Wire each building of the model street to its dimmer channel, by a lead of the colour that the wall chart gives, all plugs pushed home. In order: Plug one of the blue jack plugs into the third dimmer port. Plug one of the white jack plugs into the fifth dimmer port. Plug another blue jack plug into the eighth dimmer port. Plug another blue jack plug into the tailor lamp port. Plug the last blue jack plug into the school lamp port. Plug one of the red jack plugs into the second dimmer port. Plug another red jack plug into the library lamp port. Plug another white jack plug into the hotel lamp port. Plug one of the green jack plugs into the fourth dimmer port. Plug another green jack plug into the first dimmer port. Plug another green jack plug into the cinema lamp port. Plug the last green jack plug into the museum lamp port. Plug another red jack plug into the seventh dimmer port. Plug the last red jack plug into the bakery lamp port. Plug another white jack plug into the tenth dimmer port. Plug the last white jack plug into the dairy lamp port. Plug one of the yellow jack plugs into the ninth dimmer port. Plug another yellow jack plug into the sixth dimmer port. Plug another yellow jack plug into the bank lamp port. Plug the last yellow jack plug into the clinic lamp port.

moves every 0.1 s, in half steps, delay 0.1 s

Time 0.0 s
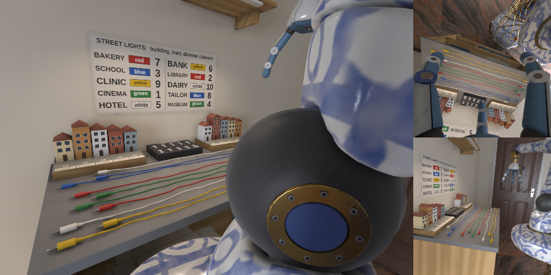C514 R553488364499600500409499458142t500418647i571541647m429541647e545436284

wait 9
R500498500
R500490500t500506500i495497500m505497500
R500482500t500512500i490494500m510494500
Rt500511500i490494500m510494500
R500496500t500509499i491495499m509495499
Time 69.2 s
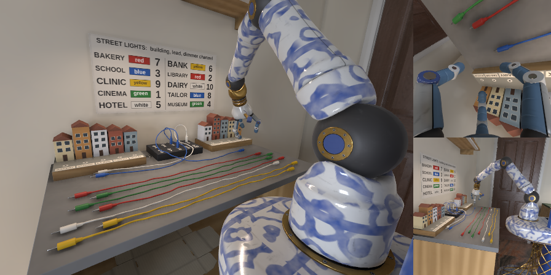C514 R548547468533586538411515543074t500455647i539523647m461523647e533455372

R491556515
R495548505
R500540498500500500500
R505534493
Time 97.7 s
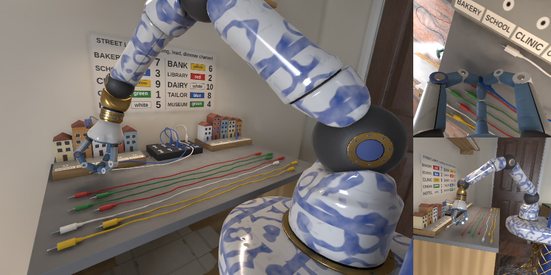C514 R425560375475596485581530551010t500486633i511505631m488505631e498459343

hold
Rt500506501i484494487
hold
Rt500506499
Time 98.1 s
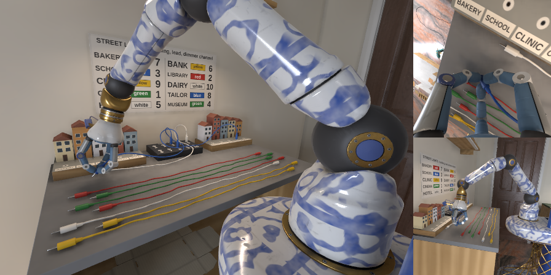C514 R425560375475595485581530551008t500489639i511504632m488505632e498459343

hold
hold
hold
hold
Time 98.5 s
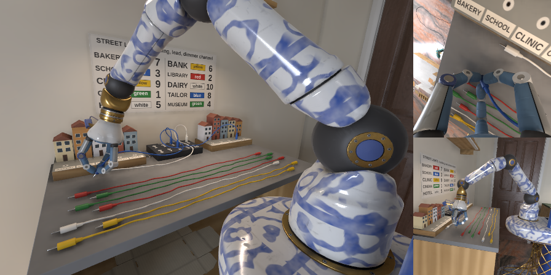C514 R425560375475595485581530551008t500489640i511504632m488505632e498459343

hold
hold
hold
hold
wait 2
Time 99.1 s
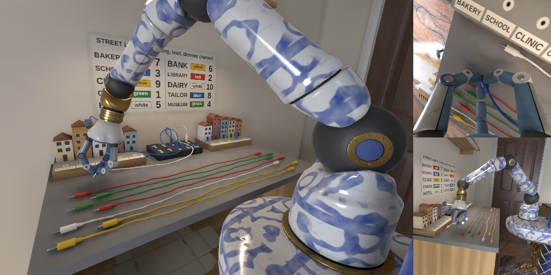C514 R425560375475595485581530551007t500490640i511504632m488505632e498459343

hold
hold
hold
hold
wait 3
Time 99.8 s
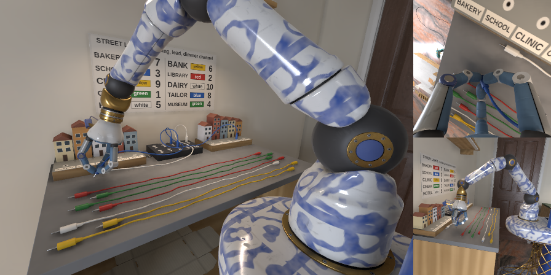C514 R425560375475595485581530551007t500490640i511504632m488505632e498459343

hold
hold
hold
hold
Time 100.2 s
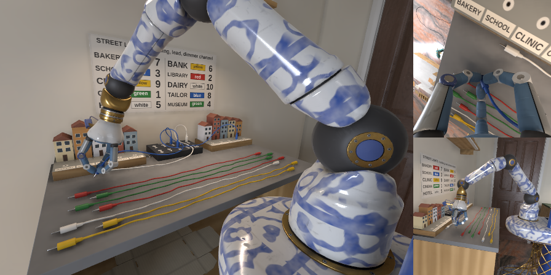C514 R425560375475595485581530551007t500490640i511504632m488505632e498459343

hold
hold
hold
hold
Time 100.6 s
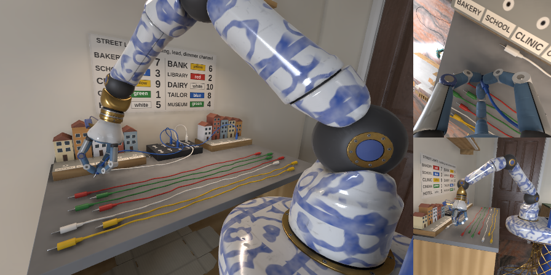C514 R425560375475595485581530551006t500490640i511504632m488504631e498459343

R497488504504494501500
R493472507508484501500
R486448512516472503500
R479432516524460502500
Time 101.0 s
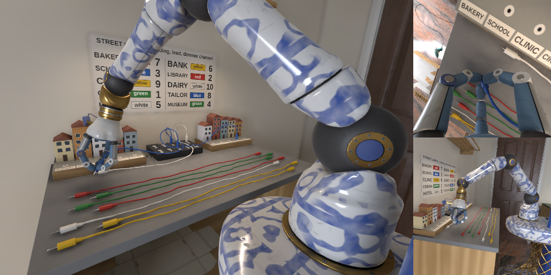C514 R424556376475596487576528558006t500490640i511504631m488504631e499458342

R474426522528450501500
R471432523530444501500
R469444527533442500500
R469458525533442498500
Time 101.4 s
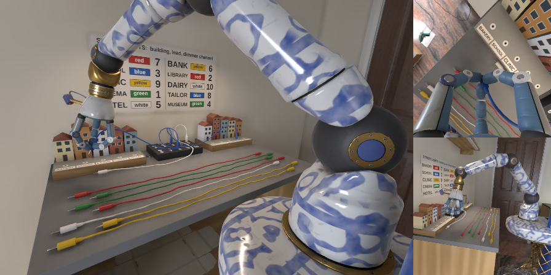C514 R418541381476597498548514587007t500490640i511504631m488504631e499458341

R469476525533442496500
R471490525531444496500
R469496525532442494500
R469498527532442492500
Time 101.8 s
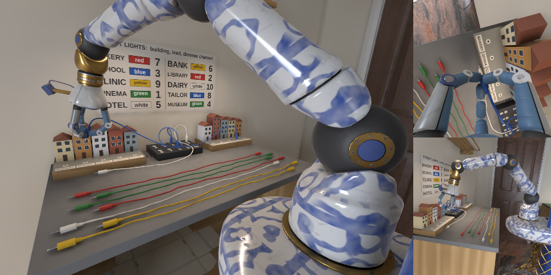C514 R412536387477597511507491599007t500490640i511503631m488504631e496462341

R467500526530442489500
R471506525531444487500
R476532522529450487500
R479556514525458488500
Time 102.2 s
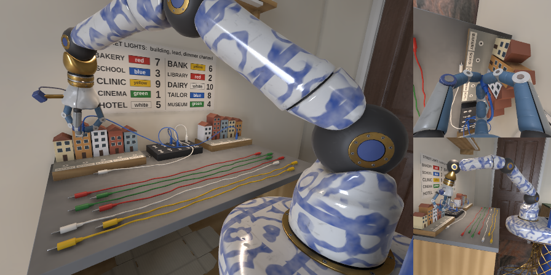C514 R406537392478595521469473591007t500490640i511503632m488504631e492466343

R486568510516472493500
R495562503509486497500
R500542500504494499500
R500520498
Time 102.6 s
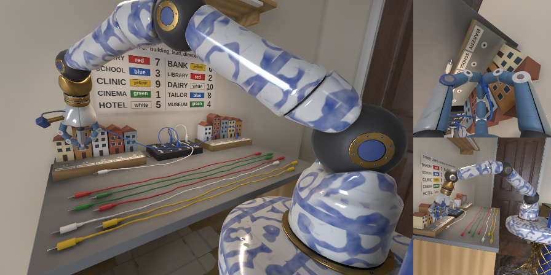C514 R403551395479593529447464577007t500490640i511503632m488504631e488473342

R500508498
hold
hold
hold
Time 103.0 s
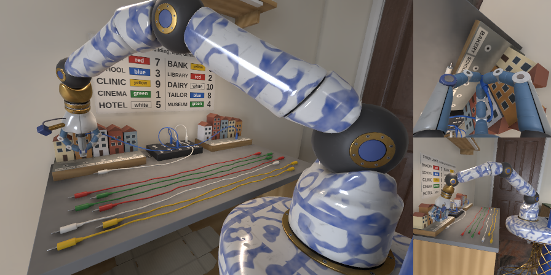C514 R403553395479593529447464577007t500490641i512503632m488504632e487473342

hold
R502502498498500498500
R503504496497500495500
R501510494493500493500
R501514492492500490500
R502514498493500493500
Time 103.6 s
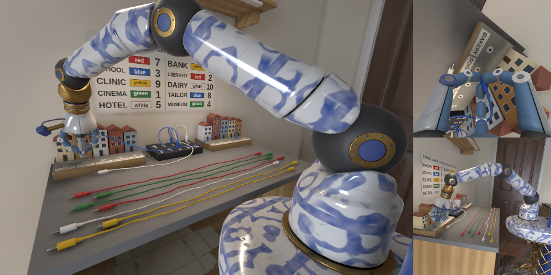C514 R404554394482595526446468578007t500490641i512503632m488504632e486475343

R503512505
R503510509
R501508506
R501508504
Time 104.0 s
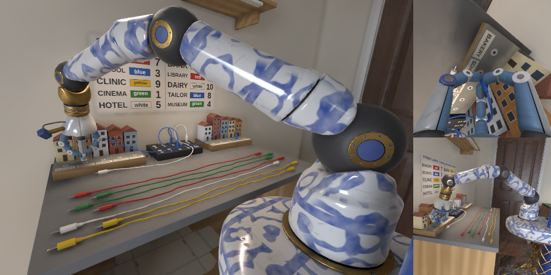C514 R404557394485596523445472579008t500489641i512503632m488504632e485478345

R502508502
R500510502
R500512500
R502512500
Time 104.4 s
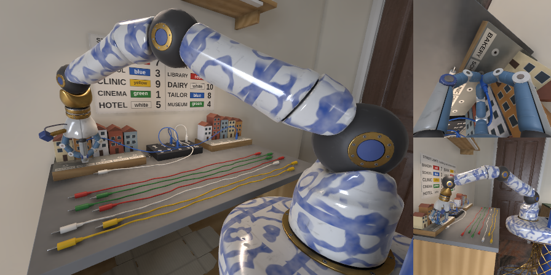C514 R404558395485596524445472579008t500489641i512503632m488504632e485479346

R500512500
hold
hold
R502502500t500504498i487496491m512496492
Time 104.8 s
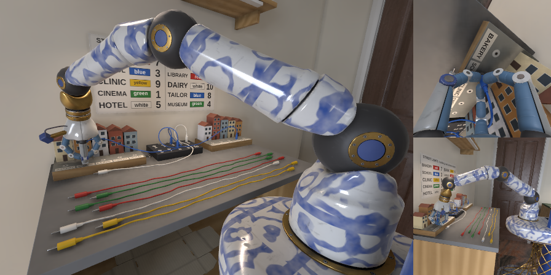C514 R404559395485596524445472579008t500490641i512503632m488504632e485479346

R502498500t500501499i495499497m505499497
R502496500t500499500i501500500m499500500
R500496500t500499500i501501500m499501500
R499488504492500501500t500498500i502501500m498501500
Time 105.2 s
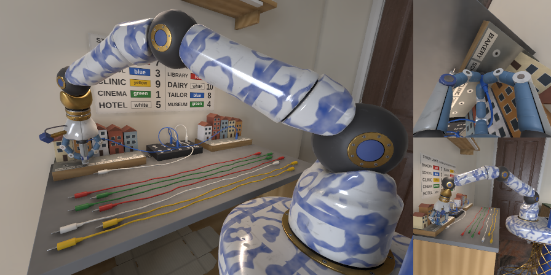C514 R404559395485596523445472579009t500489641i512504632m487504632e485479346

R499480506482500499500t500497500i502501500m498501500
R499476508476498498500t500494498i504503500m495503500
R497478506478498498500t500489495i508507500m491507500
R499486504486500498500t500492494m493507500
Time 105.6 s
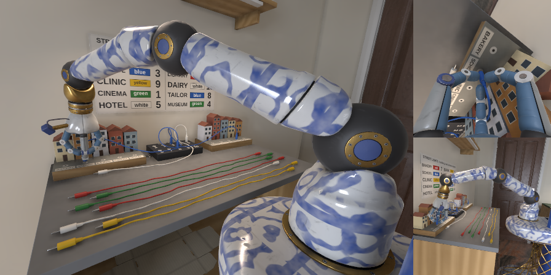C514 R404556395486598513444481581015t500485640i515505632m485506632e485483351

R502496500494500499500t500496495i504505501m497505501
Rt500501497i500501501m501501501
Ri497500500m503499500
Rt500505499m502499500
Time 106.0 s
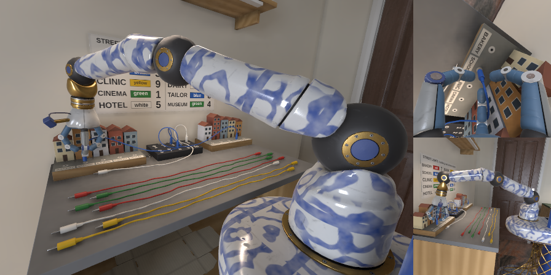C514 R404554395486599507444487582030t500478634i521511633m479512633e485487354

Rt500505499i495498500m505498500
R498500500m504498500
Rt500503500i496497500m504498500
Rt500503500i496497500m504497500
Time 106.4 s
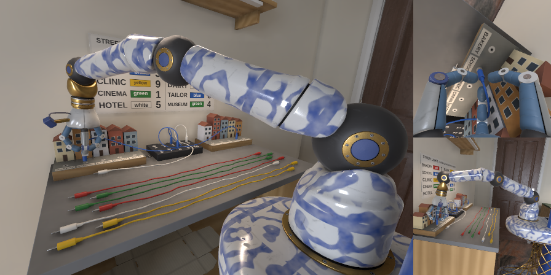C514 R404554395486599507444487582020t500484633i516509633m484510633e485488354

Rt500504500i496497500m504497500
R502502500t500504500i496498500m504497500
R500504500t500504500i495498500m505498500
R500504500t500504500i495498500m505498500
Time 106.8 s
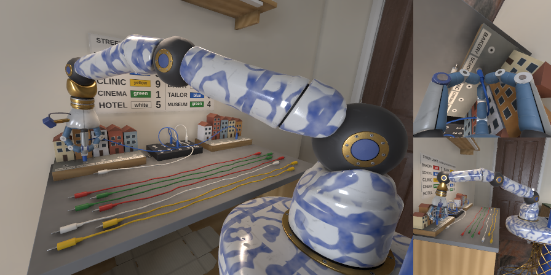C514 R404554395486599507444487582011t500487633i512507633m487507633e485487354

R500508500t500505500i496497500m505498500
R500510500t500504500i498498500m505497500
R500516500t500502498i495497496m505497496
R500522500500500500500t500505496i491494493m509494493
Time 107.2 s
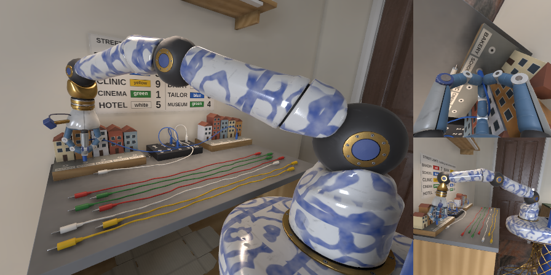C514 R404555395486599507444486582004t500492633i509505634m491506634e485487354

R500524500t500503498i494496496m506495496
R500524500
R498522502t500504499i494496497m506496497
Rt500505498i493496495m507495496
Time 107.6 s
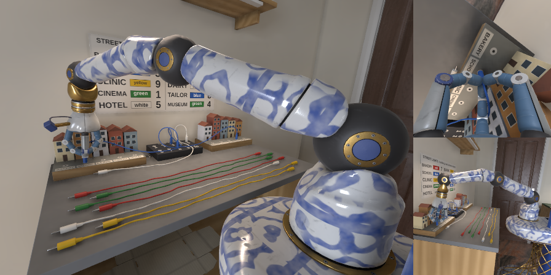C514 R404557395486599507444486582003t500491631i508505632m492506632e485487354

hold
Ri491495494m508495495
Rt500506497
R498510502t500501499i496498497m504497497
R498506502t500493501i504502499m496502500
R500502502t500487503i510506501m490505501
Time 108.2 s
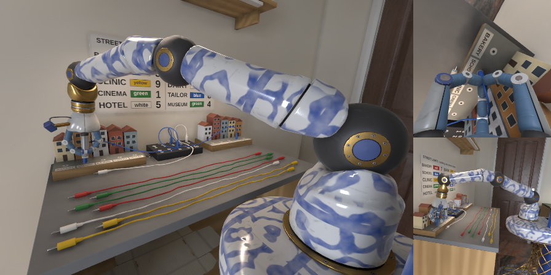C514 R404557395486599507444486582003t500491631i508505632m492506632e485487354

R500498500t500486503i511507501m489506502
R500490500t500489501
R500482500t500497499i504502500
R500474500500502500500m499501500
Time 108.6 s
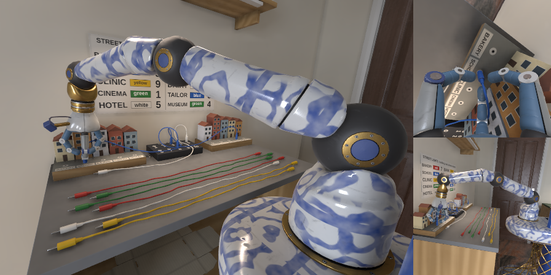C514 R403556395486599507444486582028t500477633i519511633m481511633e485487354

R502464500
R505438497498506502500t500501500
R510414492495514503500
R518424477489534504500
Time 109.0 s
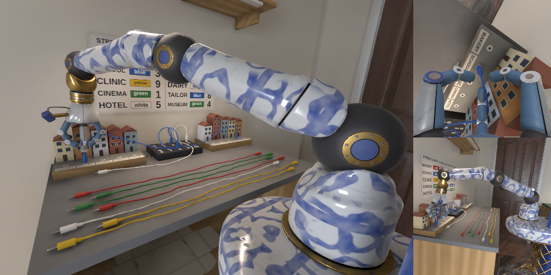C514 R404545395485599507447487584028t500478632i519511633m481511633e486483353

R523454463483550505500
R529480454481558505500
R536492450479562504500
R536498448479562504500e533436461
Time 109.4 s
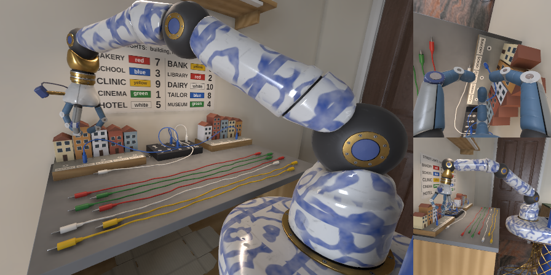C514 R408536388483599502476494597028t500478632i519511633m481511633e491472350

R536502450479562502500
R534510449477562502500
R535520452476560500500
R535534453476560498500
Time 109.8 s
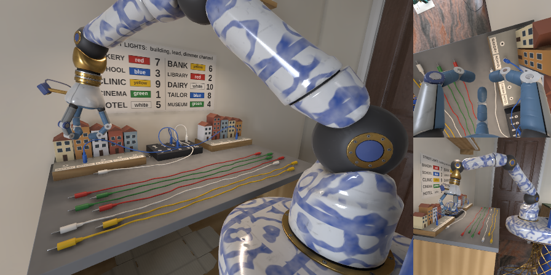C514 R416537377480598495522510597028t500478632i519511633m481511633e498459342

R533548451476558498500
R531560455478556498500
R528566458480552496500
R523562465482540497500
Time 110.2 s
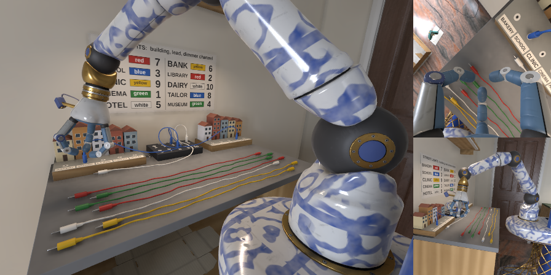C514 R423547367477597488561524575028t500478632i519511633m481511633e502454337

R519550475486530498500
R513532486492518499500
R505516493496510499500
R501506496
